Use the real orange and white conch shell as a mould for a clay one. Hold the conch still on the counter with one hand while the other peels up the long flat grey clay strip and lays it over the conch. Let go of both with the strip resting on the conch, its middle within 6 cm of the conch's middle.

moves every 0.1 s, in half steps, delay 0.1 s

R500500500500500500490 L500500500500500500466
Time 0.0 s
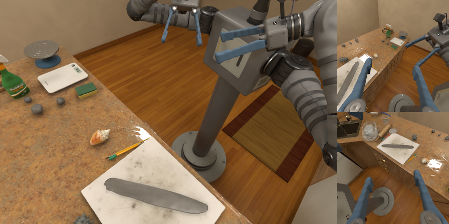C550 R520591409498573432400495497124e468596491 L545572376416550524530504595124e618592298

R493506496 L498506495
R484514492500502500500 L494518484499500497500
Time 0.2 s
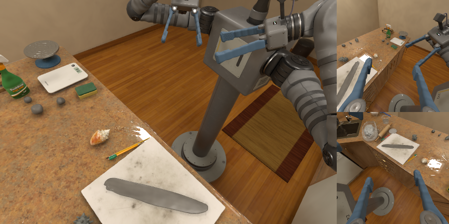C550 R520591409498573432400495497124e468596491 L545572376417550524530504595124e618592298

R463532480498506499500 L487538463500498496500
R442550468496510500500 L479560439499498493500
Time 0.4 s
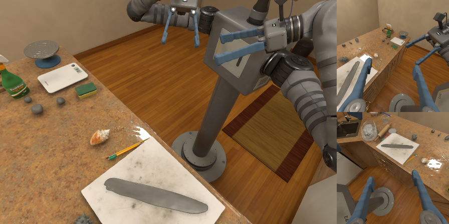C550 R518593409498573432400495497114e468597492 L544574374417550524530504595120e619593298

R427566458494512499500 L473578422498498490500
R418574453494514499500 L470586414498498490500
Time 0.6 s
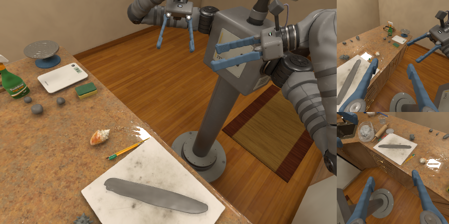C550 R513597405496572431400495500114e468601494 L542580369418552523529504595090e623598297

R414578453494514499500 L470590410499496488500
R412578453494514499500e512578526 L470590410499496488500
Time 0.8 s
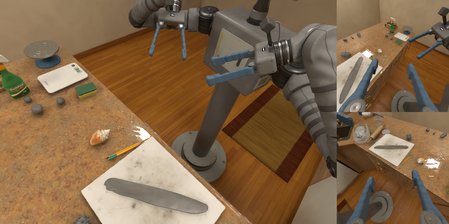C550 R506604401494571430400496504114e468608497 L539587361420555523529503596090e630605297

R412578453494514499500 L471590408496496489500
R410578452493514501500 L470590410496496489500
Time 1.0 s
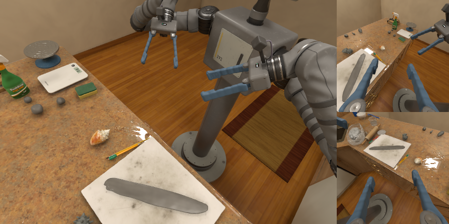C550 R498611397491570429400496508114e469614500 L536595353421558522529502596090e637610298

R412578453493514501500 L471590408496496489500
R410580452493516501500 L470590410499496488500
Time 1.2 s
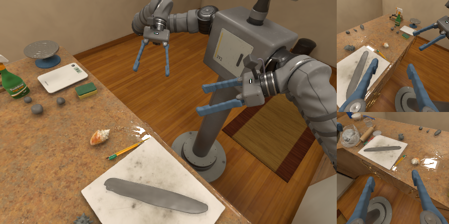C550 R490618393489569428401497512114e471621502 L534603345423560521528502596090e642613299

R411578450494516499500 L469592409498496490500
R413578451496516500500 L469590409498496490500
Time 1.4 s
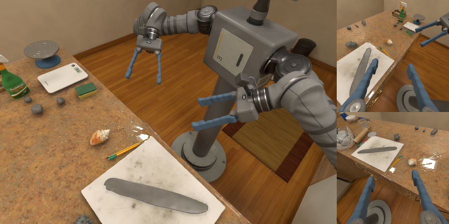C550 R482625389486567427401497517114e472626503 L531611337425563520527501596090e646615300

R413578451493514501500 L470590410496496489500
R413578451493514501500 L470590410497496488500
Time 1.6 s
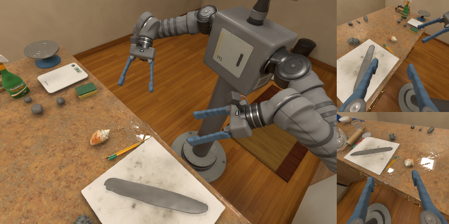C550 R474632384483567427402498521114e474631502 L528619329427565520527501596090e647617301

R410578452493514501500e522558477 L470590412497496488500
R410576452494516499500 L469592409496496489500
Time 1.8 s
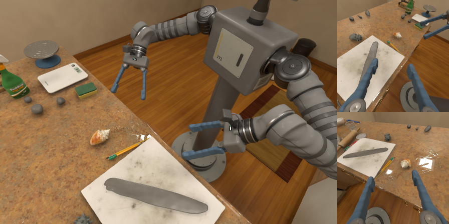C550 R467639380480565427403498525114e475636501 L525627321429568519526501597090e647618301

R413576451494516499500 L470590410498496490500
R416574453493514501500 L470590410498496490500
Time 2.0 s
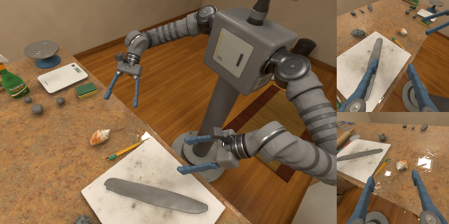C550 R459646376477564427404499529114e477640499 L523635313431571518525501597090e645621301

R428564460495512502500 L470588410498496490500
R447548472496510500500 L470586414496496489500
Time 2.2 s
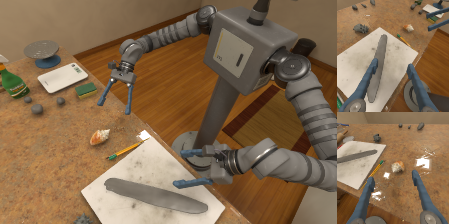C550 R453651373475563427405500532114e479644496 L521641307433572517525500597090e643623301

R469526482 L475572428496496489500
R485510490497504501500 L482554447
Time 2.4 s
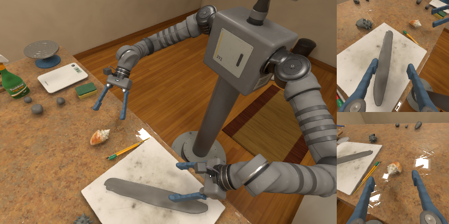C550 R448656370473562427406500535114e480647494 L518649299435574516524500597090e639625301

L489532468
L494516484498498499500
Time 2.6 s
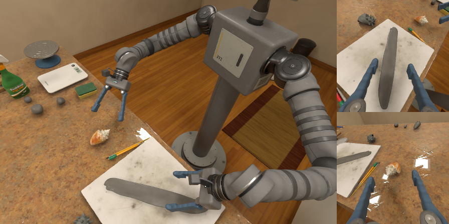C550 R446657369472562427407500536114e480648493 L516656293437576515523500597090e636627301

hold
R500500500
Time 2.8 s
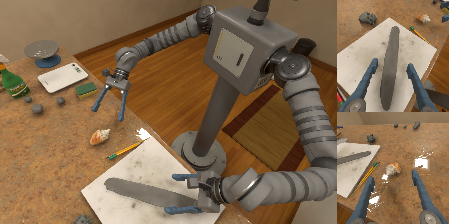C550 R446657369471562427407500536114e480648493 L515657292437577515523500597090e635627301

hold
L500498500500500500495
R498508495 L494506499
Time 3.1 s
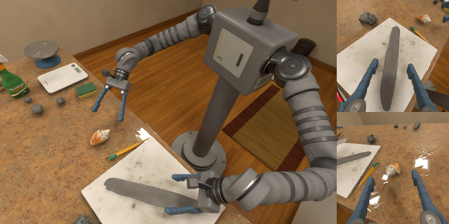C550 R446657369471561427407500536114e480648493 L515657292437577515523500597090e635627301

R494522486 L484520501
R489540472 L472540502
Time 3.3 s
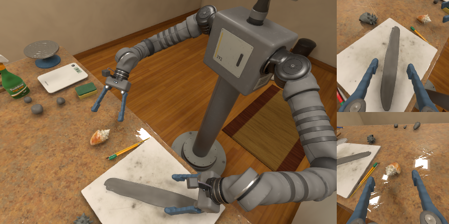C550 R446657369471561426407500537114e481648493 L515657292437577515523500597085e635627301

R483554461 L461556503
R483556456 L463556502
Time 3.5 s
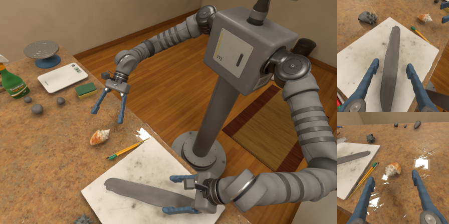C550 R445660367471561427407500536114e481649491 L513660292437577515523500597085e633629302

R483550456500500500460 L474548503
R485538462500500500460 L488536501
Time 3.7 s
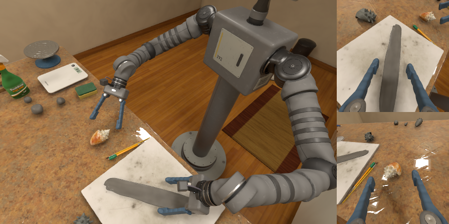C550 R443666363472562427407500536114e482651487 L509665292438577515523500597085e629632303

R487530467500500500460 L496530500
R492520476 L498522499
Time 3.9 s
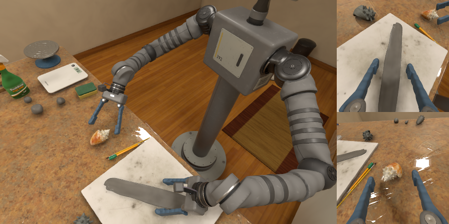C550 R442669359472562427407501536114e483652484 L508669292438577515523500597085e628633303

R495510487 L500512500
R497504496499502502460 L500504500
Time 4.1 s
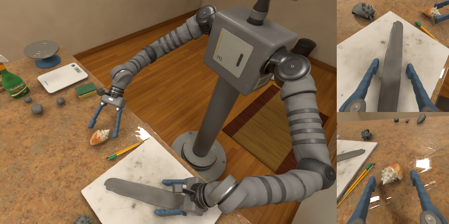C550 R441672356472562427407501536096e484653481 L508671292437577515523500597085e628634303

R497502501499502502468
R500502500500500500500
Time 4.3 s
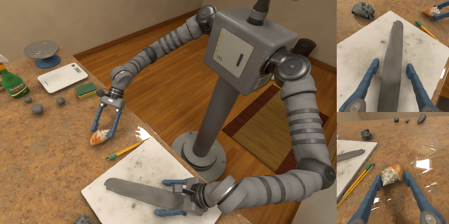C550 R441672356472562427407500536061e484653481 L508671292437576515523500597085e628634303

hold
hold
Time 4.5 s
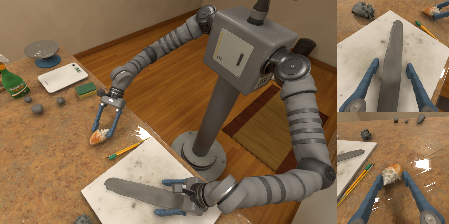C550 R441672356471561426407500537060e484653481 L508671292437576515523500597085e628634303

hold
L500506500
L500508500
L500510500
hold
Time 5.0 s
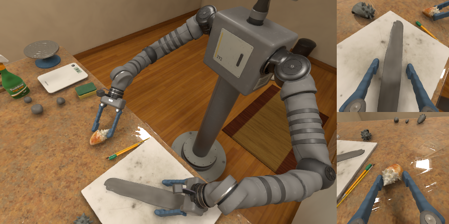C550 R441672356471561426407500536060e484653481 L508671292437576515523500597085e629634304

hold
L500506500
L500502500501500498490
R500500500 L500502500501500498490
L500502500500500500490
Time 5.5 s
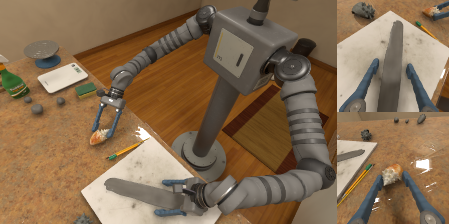C550 R441672356471561426407500536060e484653481 L508671292437576515523500597085e628634303

hold
L500502500500500500460
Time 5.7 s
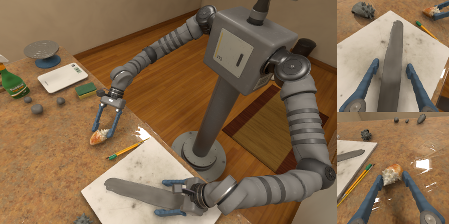C550 R441672356472561426407500536060e484653481 L508671292437577515523500597079e628634303

L501502498500500500460
L501502498500500500490
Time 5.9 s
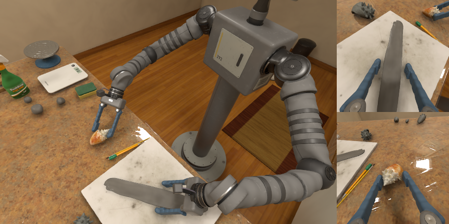C550 R441672356472562426407500536060e484653481 L508671292437577515523500597075e629634303

L501502498500500500490
L498502499500500500490
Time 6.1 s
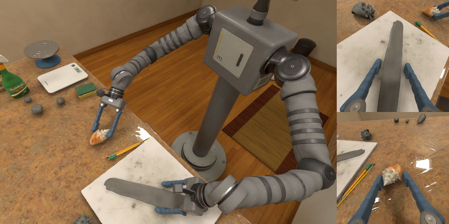C550 R441672356472562427407500536060e484653481 L508671292437576515523500597061e629634303

L497502501500500500460
L498502499500500500490
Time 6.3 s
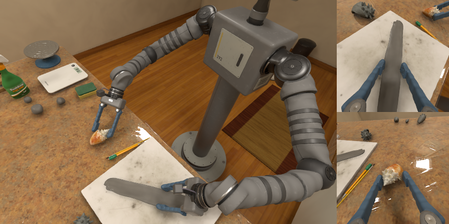C550 R441672356472562427407500536060e484653481 L508671292437576515523500597060e629634303

L498502499500500500460
L500502500500500500460
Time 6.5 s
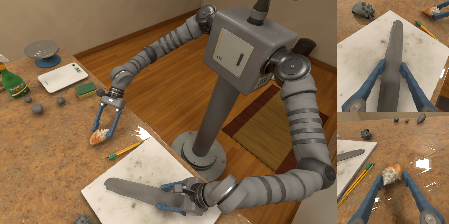C550 R441672356472562427407500536060e484653481 L508671292437577515523500597036e629634303

L500502500500500500490
L500502500500500500490
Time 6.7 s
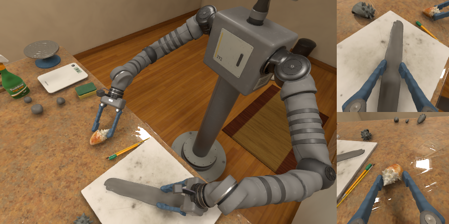C550 R441672356472562427407500536060e484653481 L508671292437577515523500597038e628634303

L500502500500500500490
L500500500500500500491
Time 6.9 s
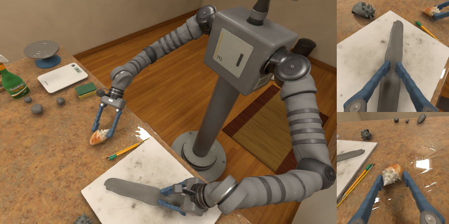C550 R441672356472562427407500536060e484653481 L508672292437577515523500597025e629634303

L500500500500500500490
L500500500500500500491
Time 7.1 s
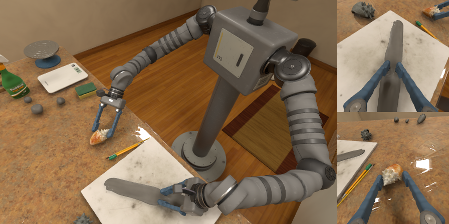C550 R441672356472562427407500536060e484653481 L508671292437576515523500597011e629634303

L500502500500500500495
L500504500500500500495
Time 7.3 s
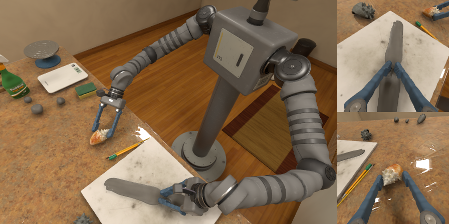C550 R441672356472562427407500536060e484653481 L508671292437576515523500597009e629634303

L500502500500500500492e496508503
L500500500500500500481
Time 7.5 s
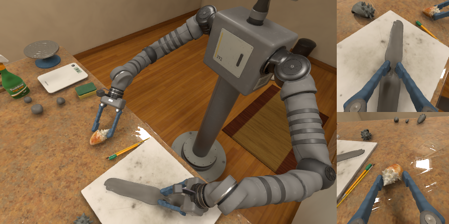C550 R441672356472562427407500536060e484653481 L508672292437577515523500597017e629634303

hold
L500502500
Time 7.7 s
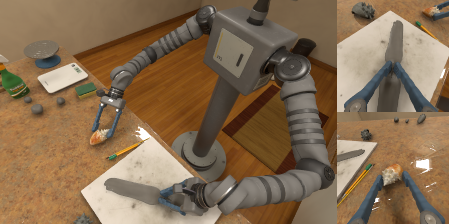C550 R441672356472562427407500536060e484653481 L508671292437576515523500597007e628635304

hold
L500502500
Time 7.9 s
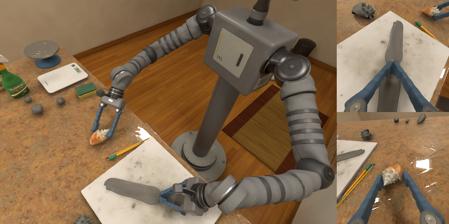C550 R441672356472562427407500536060e484653481 L508671292437576515523500597001e628635304

L500490500
L500476500
L500458500
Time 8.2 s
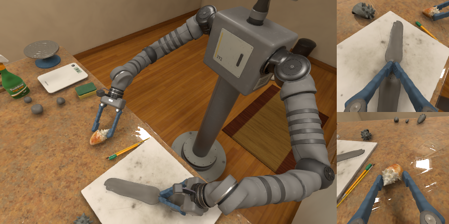C550 R441672356472562427407500536060e484653481 L508671292437577515523500597000e628635304

L497444501
L495428502
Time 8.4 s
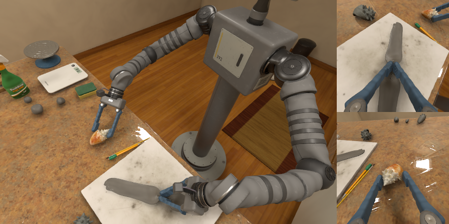C550 R441672356472562427407500536060e484653481 L508669292437577515523500597000e628634303

L492414503
L490404502
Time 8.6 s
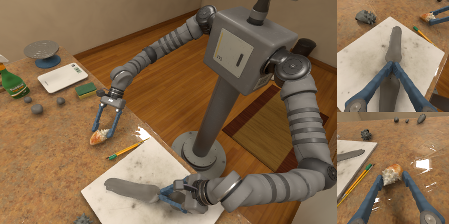C550 R441672356472562427407500536060e484653481 L507662292437577515523500597000e627631302

L488402503
L488400503
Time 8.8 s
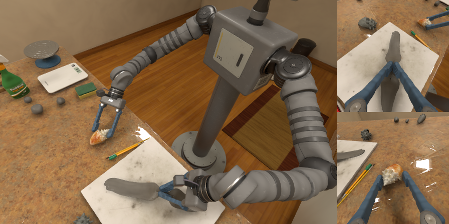C550 R441672356472562427407500536060e484653481 L507654292437577514523500597000e626628301

L488404503
L490420502
